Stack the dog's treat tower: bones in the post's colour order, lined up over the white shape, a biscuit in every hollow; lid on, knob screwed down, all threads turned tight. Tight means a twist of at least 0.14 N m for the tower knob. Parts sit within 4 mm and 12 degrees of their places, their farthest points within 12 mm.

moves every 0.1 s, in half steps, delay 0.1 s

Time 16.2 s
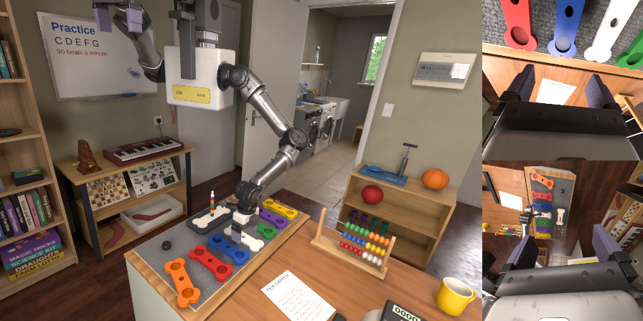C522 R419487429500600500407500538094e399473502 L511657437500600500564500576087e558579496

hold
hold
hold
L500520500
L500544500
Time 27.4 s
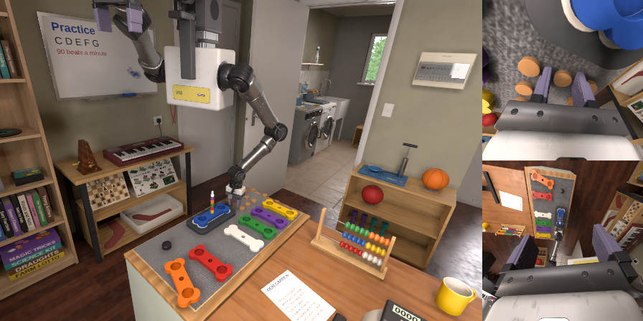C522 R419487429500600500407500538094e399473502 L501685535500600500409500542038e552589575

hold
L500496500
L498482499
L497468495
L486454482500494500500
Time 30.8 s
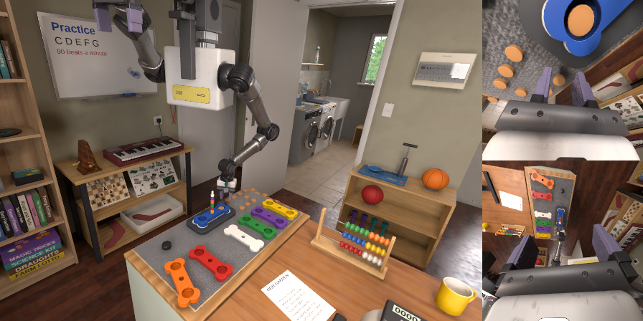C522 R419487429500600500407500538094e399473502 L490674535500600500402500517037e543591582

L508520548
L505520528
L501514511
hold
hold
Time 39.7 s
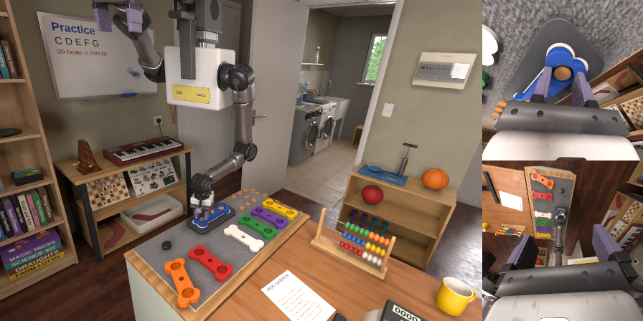C522 R419487429500600500407500538094e399473502 L463675489500600500401500517037e511612553

hold
hold
L500478500
L502454501500496500500
L511434499500486500500e508498510
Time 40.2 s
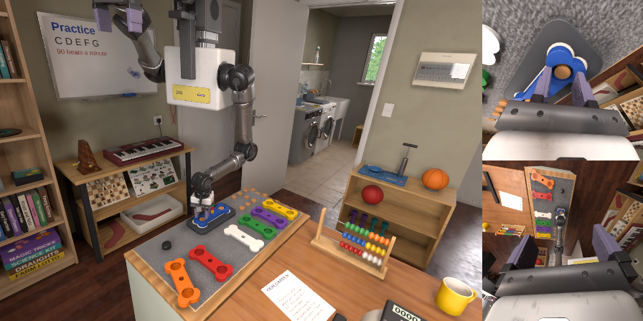C522 R419487429500600500407500538094e399473502 L463672489500600500401500517037e512611553

L521426498500476500540
L539432492500468500540
L557448491500462500540
L574474489501460498540
L581496493501460498540
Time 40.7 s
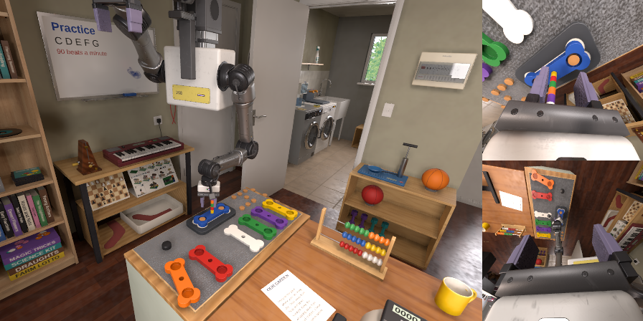C522 R419487429500600500407500538094e400473502 L475656487500600500401500487054e514610559

L581512506500460500533
L581516522500460500500
L579518536500460500500
L573518543500460500500
L569518550500460500500
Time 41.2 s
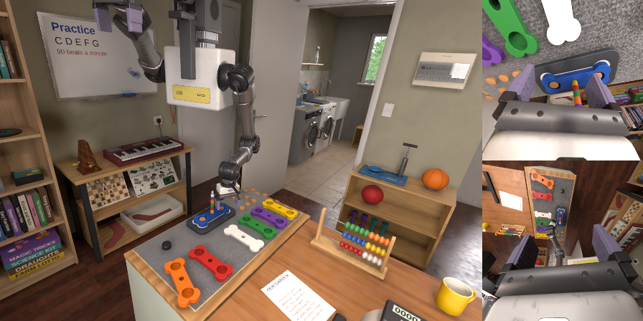C522 R419487429500600500407500538094e400473502 L496659493500600500412500452087e518606571

L566516556500460500500
L565516559501462498500
L564518561501464498500
L568520571500470500500
L572522578500480500500
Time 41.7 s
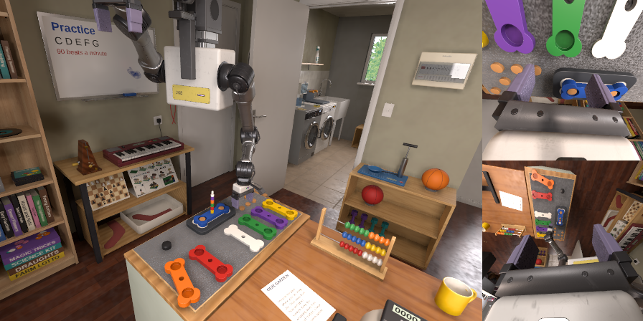C522 R419487429500600500407500538094e400473502 L512663506500600500431500428087e517600584

L577522583
L577522582
L577524583
L577526583
L572528578
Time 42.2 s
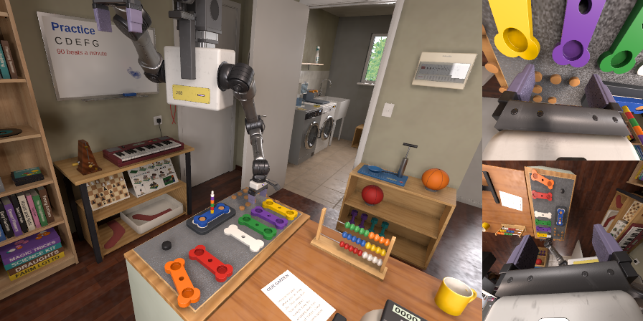C522 R419487429500600500407500538094e400473502 L532670528500600500435500424087e523588599

L565528566
L545526548
L529522531
L513514514
hold
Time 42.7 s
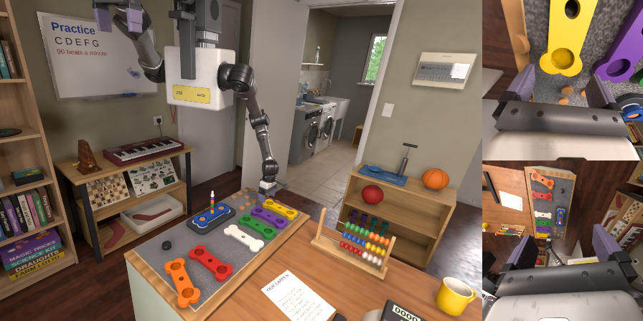C522 R419487429500600500407500538094e400473502 L545676541500600500435500424087e529581604

hold
hold
hold
L500516500
L500534500
L500540500
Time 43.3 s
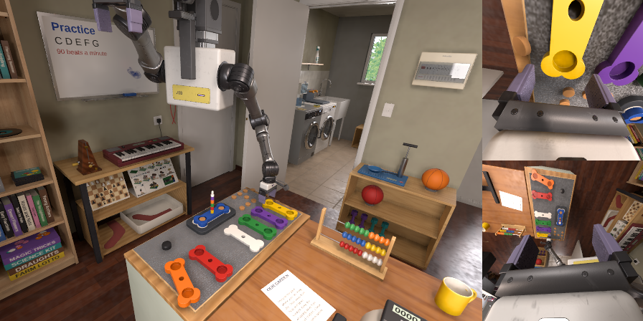C522 R419487429500600500407500538094e400473502 L545680541500600500435500424087e529582602

L500534500
L500524500
L498516499
L500508500
hold
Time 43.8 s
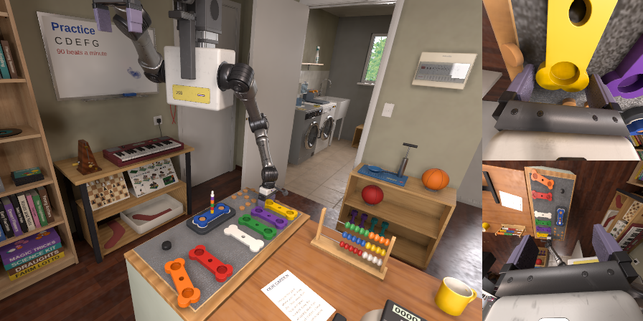C522 R419487429500600500407500538094e400473502 L545686541500600500435500424087e529585600

hold
L500500500500498500477
hold
hold
hold
hold
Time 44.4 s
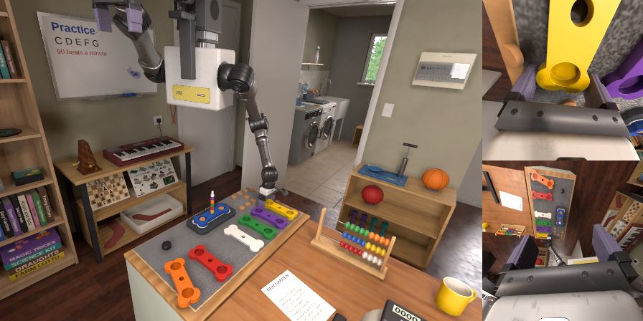C522 R419487429500600500407500538094e400473502 L545686541500600500436500423076e529585600

hold
L498496499
L496480499
L492462498500502500500
L480446490500508500500
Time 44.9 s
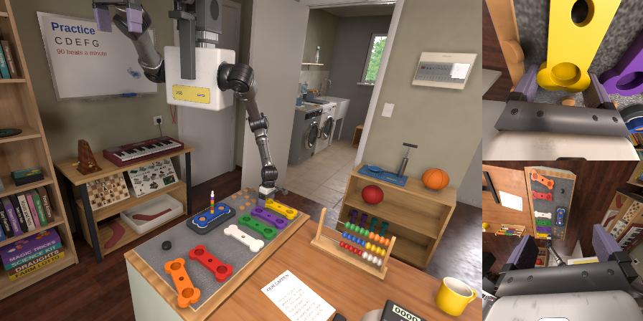C522 R419487429500600500407500538094e400473502 L545683541500600500436500423075e528585600

L465438484500516500500e508474523
L459440482500526500500e516474519
L463448484500534500500
L465456484500538500500
L467460485500538500500
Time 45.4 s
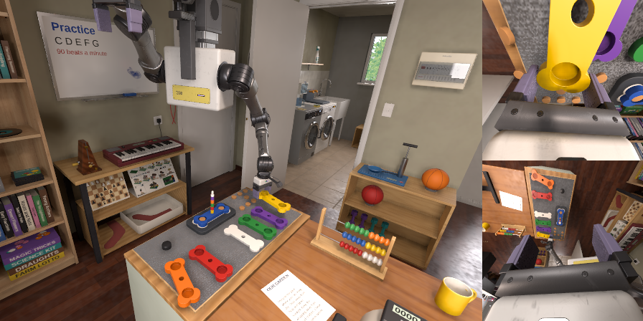C522 R419487429500600500407500538094e400474502 L536668537500600500421501439075e531578605

L467462485500538500500
L464460486499538502500
L463460485499538502500
L463462484500538500500
L464462482498536499500
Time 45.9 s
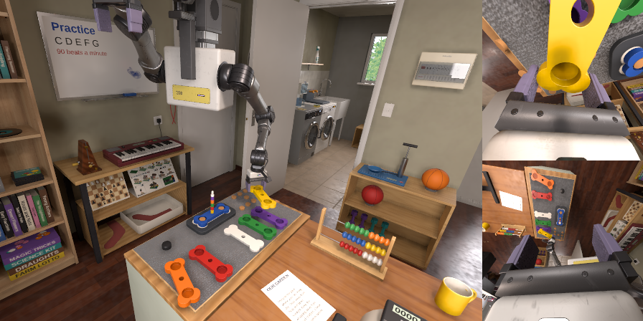C522 R419487429500600500407500538094e400474502 L526657533500600501404500473075e540574604

L463462484498536499500
L463464485500538500500
L461466483500538500500
L460466481500538500500
L457468482500538500500
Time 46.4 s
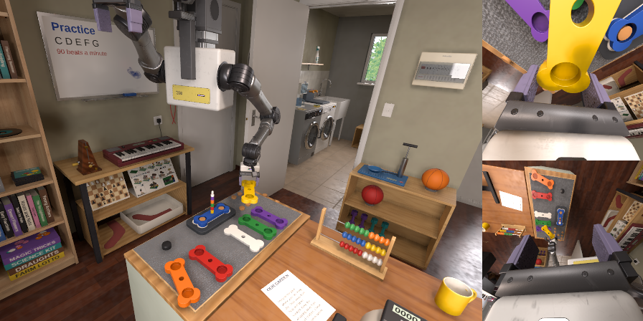C522 R419487429500600500407500538094e400474502 L515647529501600500400501507075e547574599

L456472479499538502500
L454474479499538502500
L454478479500538500500
L452482478500536500500
L450488478500536500500
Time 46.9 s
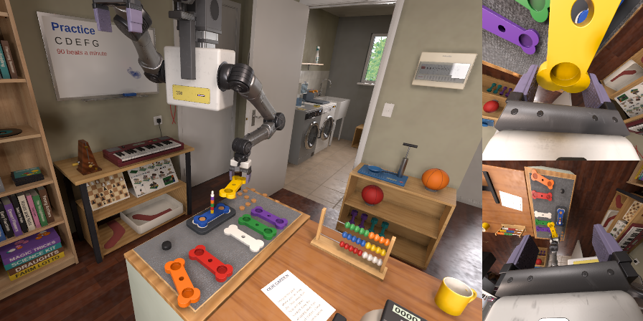C522 R419487429500600500407500538094e400474502 L505642525500600500407500538075e551579591

L448492477500536500500
L444498476500534500500
L442504476499528502500
L451512480499518502500
L468518487
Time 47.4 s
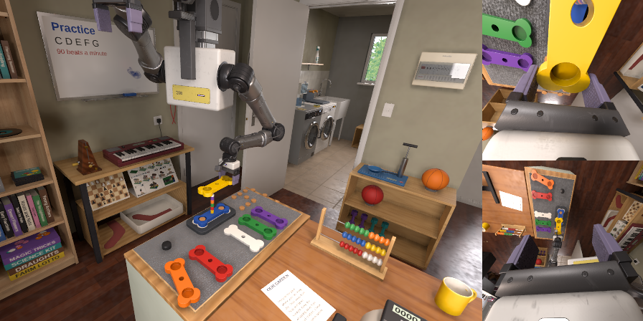C522 R419487429500600500407500538094e400474502 L490641519500600500422500563075e549590577

L485514494
L494504498500500500500
L500500500
hold
L502502499
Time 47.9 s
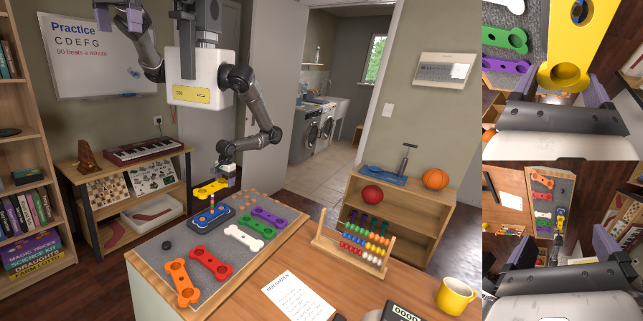C522 R419487429500600500407500538094e400474502 L487643518500600500423500564075e546594574

L502514501
L500528500
L498530499
L500526500
L500524500
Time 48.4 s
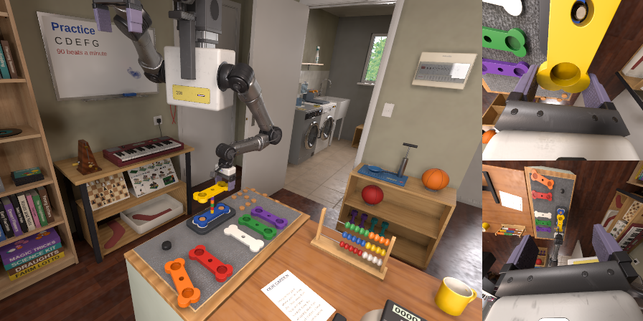C522 R419487429500600500407500538094e400474502 L487649518500600500423500564075e545594574

L500528500
L501542498
L500558500
L500572500
L500580500
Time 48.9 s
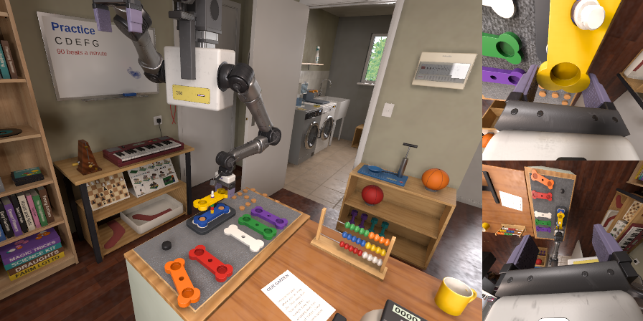C522 R419487429500600500407500538094e400474502 L487662518500600500423500564075e543596573

L500572500
L500556500
L500538500
L500522500
L501510498
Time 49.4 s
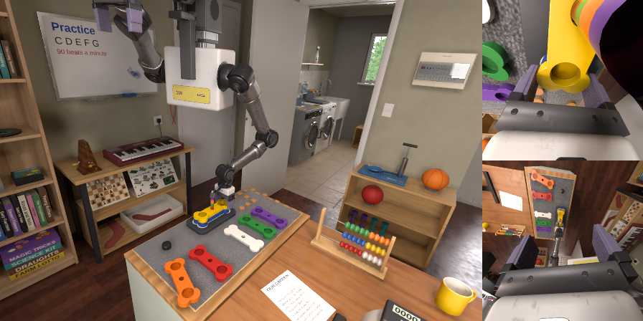C522 R419487429500600500407500538094e400474502 L487675518500600500423500564075e541598571

hold
hold
L500502500500500500510
hold
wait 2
L500496500
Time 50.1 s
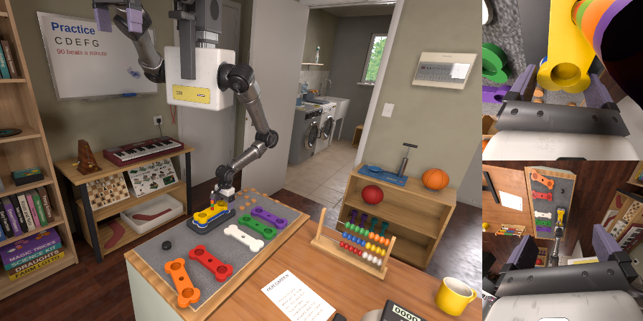C522 R419487429500600500407500538094e400474502 L487676518500600500423500564085e540598571

L502478501
L506460502500500500460
L523456508500496500460
L545464519500490500460
L571484530500480500500
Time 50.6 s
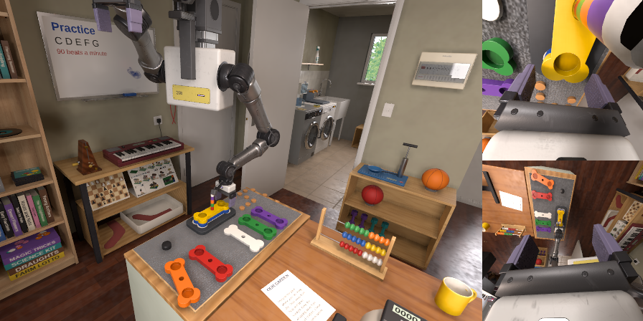C522 R419487429500600500407500538094e400474502 L490669519500600500422500563084e545594575

L587506537500474500460
L584532536500472500466
L569548527500474500500
L541548516500484500500
L519538507500492500500
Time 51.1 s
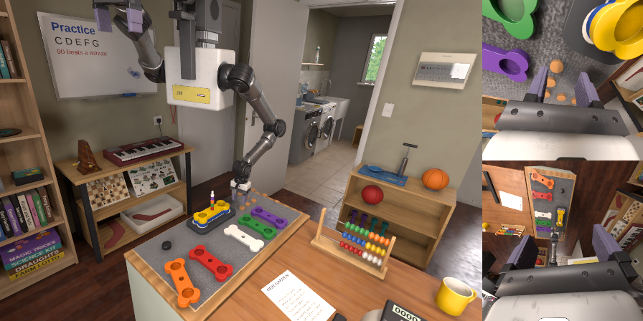C522 R419487429500600500407500538094e400474502 L510675526500600500410500544039e551586582

L504522501
hold
hold
hold
L500516500
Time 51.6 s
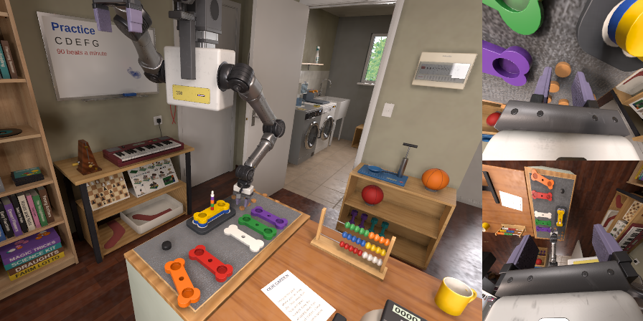C522 R419487429500600500407500538094e400474502 L511678527500600500409500542037e550586582

L500532500
L498534501
L498522499
L500512500501500498500
hold
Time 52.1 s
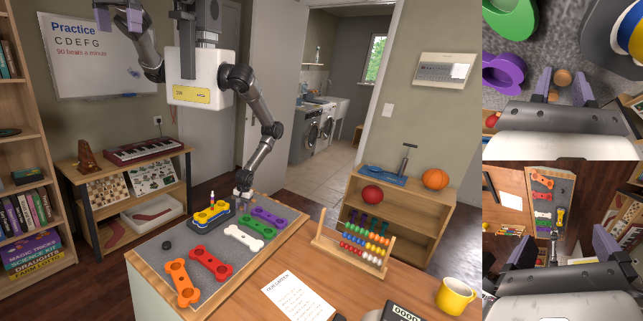C522 R419487429500600500407500538094e400474502 L511685527500600500409500542037e548589580

hold
L500498500500500500491
hold
hold
hold
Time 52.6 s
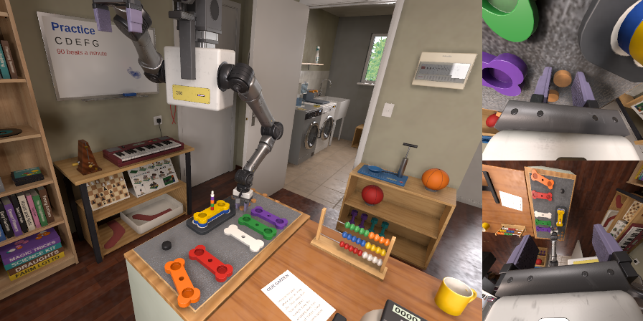C522 R419487429500600500407500538094e400474502 L511685527500600500409500542037e548589580

hold
hold
L500498500
L500482500
L496460499
L485440494500490500500
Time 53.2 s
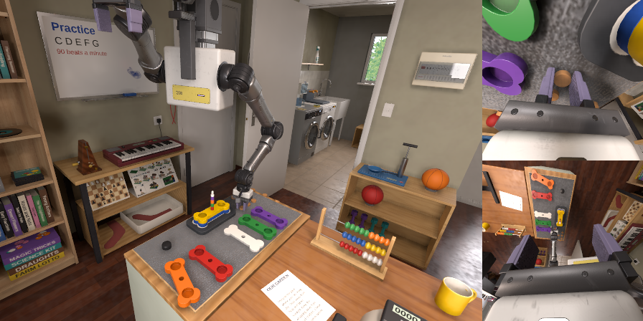C522 R419487429500600500407500538094e400474502 L511683527500600500409500542028e548589581

L469428485500480500500
L445432472500472500500
L427446463500468500500
L413464455500466500500
L413480455500466500500
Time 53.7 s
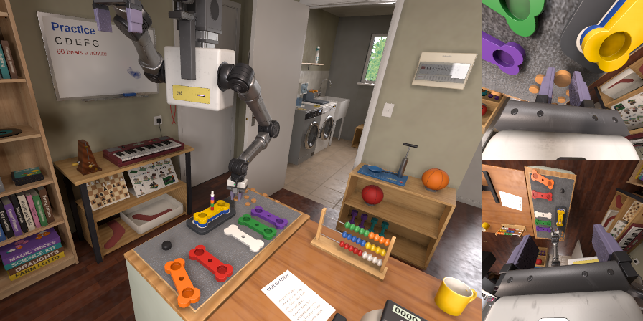C522 R419487429500600500407500538094e400474502 L501667522500600500403500525028e541590585

L427506463500474500500
L449528475500482500500
L475534487
L491530495
L501518498
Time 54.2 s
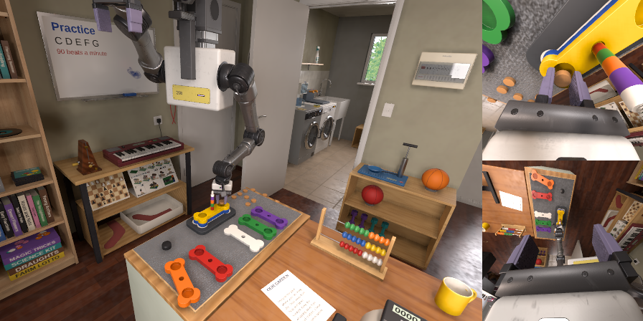C522 R419487429500600500407500538094e400474502 L484670514500600500400500505028e523600581

L500506500
L500500500
hold
L500500500500498500509
hold
L500500500500500500500
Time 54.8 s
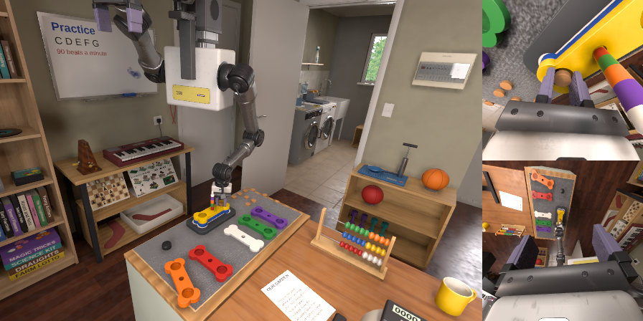C522 R419487429500600500407500538094e400474502 L484671514500600500400500505028e523601581

hold
hold
hold
L509488511
L521478522
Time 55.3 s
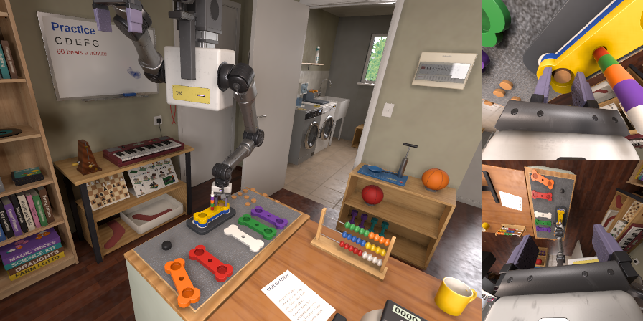C522 R419487429500600500407500538094e400474502 L484671514500600500400500505037e523601581

L542476536
L558482545
L574498554
L580512555
L585524553
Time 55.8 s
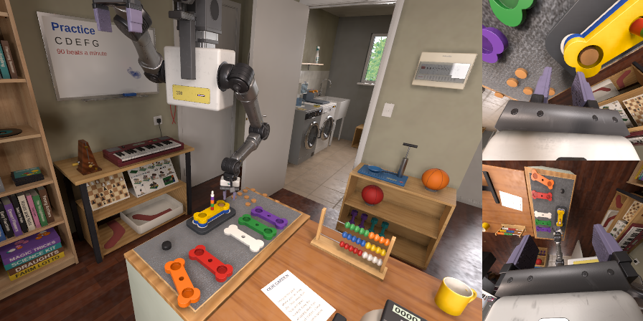C522 R419487429500600500407500538094e400474502 L496667523500600500400500504037e532592590

L582530548
L575534544
L562534538
L543532526
L525526513
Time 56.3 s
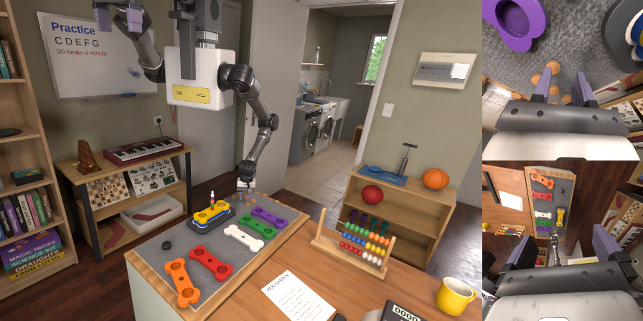C522 R419487429500600500407500538094e400474502 L516675535500600500400500504037e544581595

L509514505
hold
hold
hold
L500500500
L500510500
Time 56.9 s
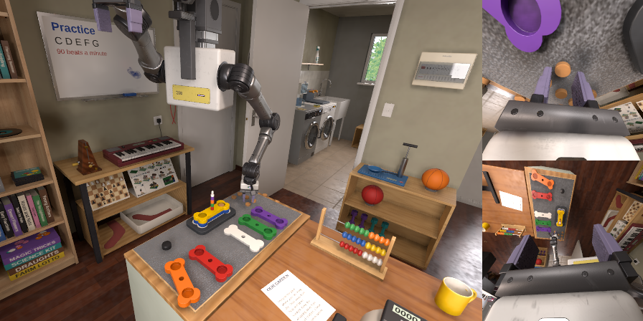C522 R419487429500600500407500538094e400474502 L520678537500600500400500504037e545581595

L500526500
L500534500
L500528500
L500516500
hold
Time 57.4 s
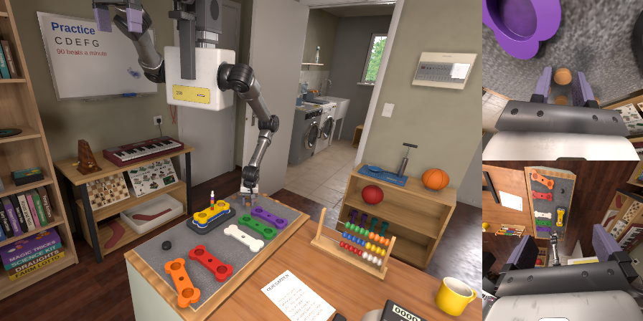C522 R419487429500600500407500538094e400474502 L520684537500600500400500504037e544583593

hold
L502500501500500500491
hold
hold
hold
hold
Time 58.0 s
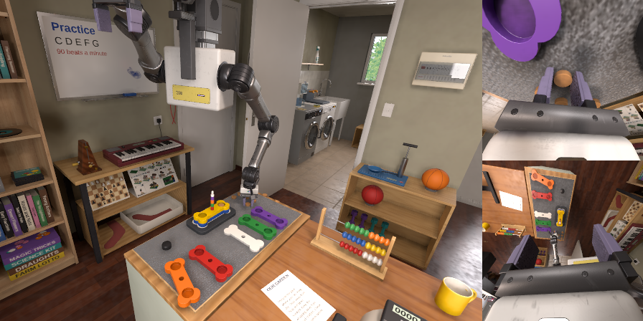C522 R419487429500600500407500538094e400474502 L520685537500600500400500504029e543584592

hold
L498496499
L499480498
L498460493
L489442478
L476436460
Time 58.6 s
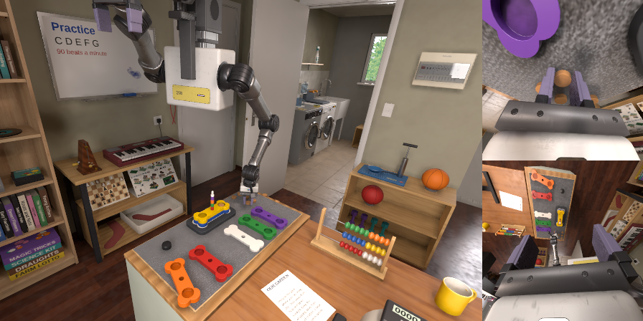C522 R419487429500600500407500538094e400474502 L519681536500600500400500504028e544582593

L462440434
L455448417
L449458407
L448468405
L446474402
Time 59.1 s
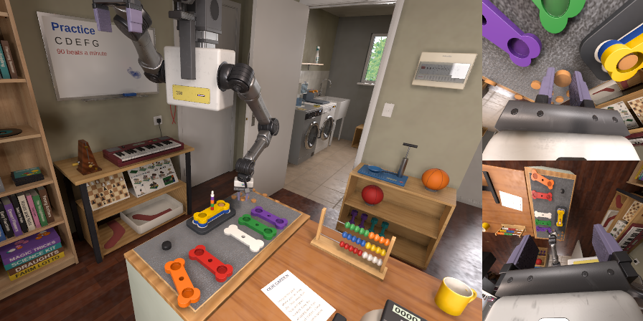C522 R419487429500600500407500538094e400474502 L509666519500600500400500504028e543588587

L442476403
L438476408
L433476413
L426478423
L418480438
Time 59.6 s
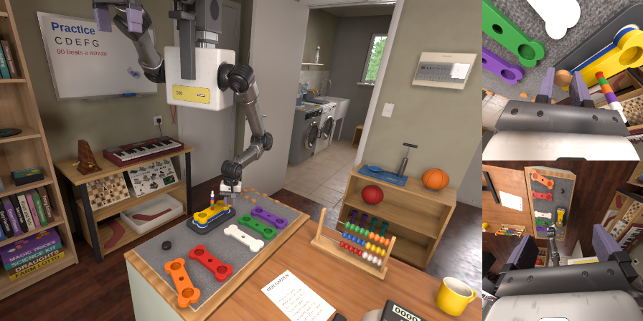C522 R419487429500600500407500538094e400474502 L493659495500600500400500505028e532604566

L412482467
L409490491
L417510508
L428530511
L451554511
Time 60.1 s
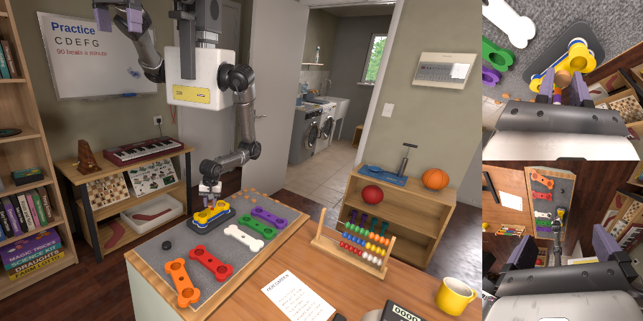C522 R419487429500600500407500538094e400474502 L471657488500600500400500505028e516611556

L471568508
L489560503
L496540501
L500520500
hold
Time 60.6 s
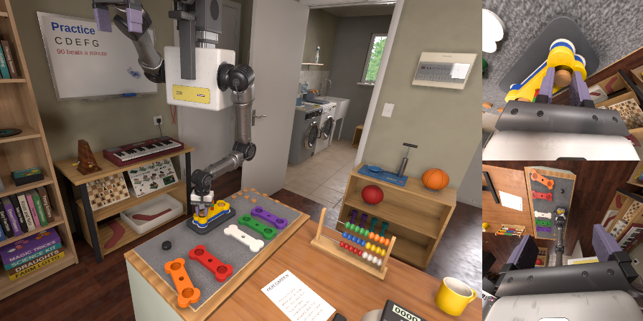C522 R419487429500600500407500538094e400474502 L463671489500600500400500504028e510612555

hold
hold
L500500500500500500509
hold
hold
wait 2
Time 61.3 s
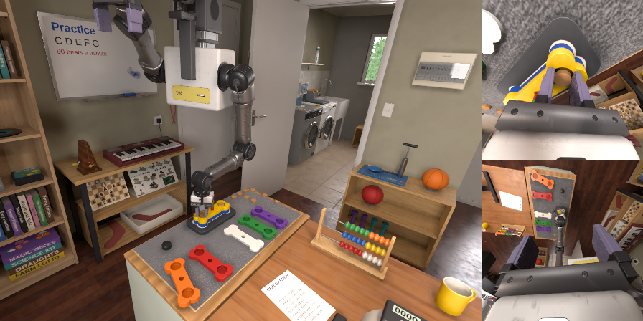C522 R419487429500600500407500538094e400474502 L463672489500600500400500505033e510612555

hold
hold
hold
L493488488500498500540
L487478472500496500540
L488478455500488500540
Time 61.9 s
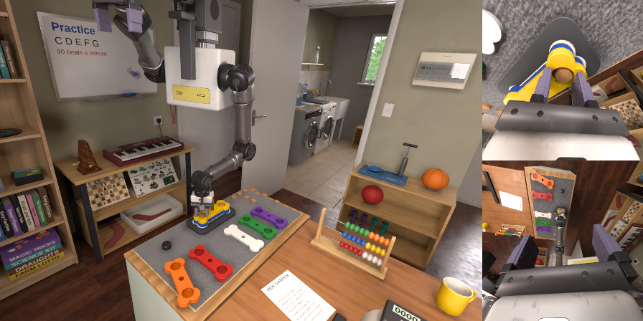C522 R419487429500600500407500538094e400474502 L463670488500600500400500504037e508612553

L494486448500478500540
L497494445500468500540
L498500446500464500540
L503506445500462500539
L505508445500464500500
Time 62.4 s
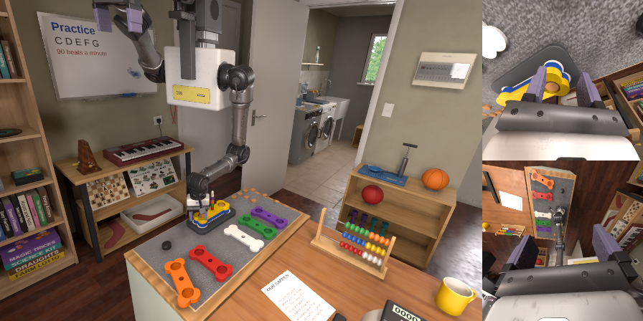C522 R419487429500600500407500538094e400474502 L461668474500600500402500479061e499613544

L507510444498464499500
L507512446498462499500
L509514446500462500500
L507514446500464500500
L509514444500464500500
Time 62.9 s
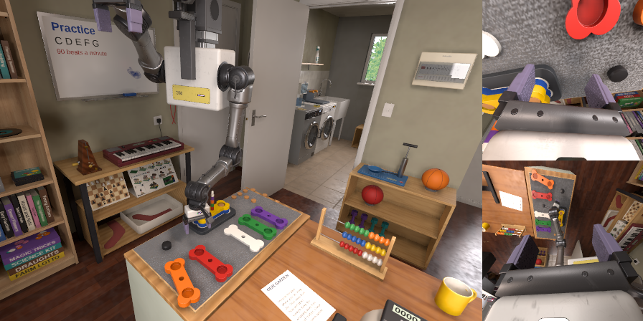C522 R419487429500600500407500538094e400474502 L462671461500600500413500450087e492613536

L509514446500464500500
L509514446498466499500
L508514450498470499500
L508514457500480500500
L508512465500490500500
